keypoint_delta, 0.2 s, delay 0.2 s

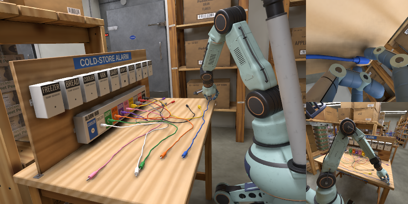R 356 362 1303, 24 80 55, 31 -60 74, 32, tips 0 28 101, 19 10 147, -20 12 146. Base. Camera 371, -2 26 97, 100 8 0

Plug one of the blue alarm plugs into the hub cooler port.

R496499503501504489509501495t500500501i502502500m500500500 B500500500
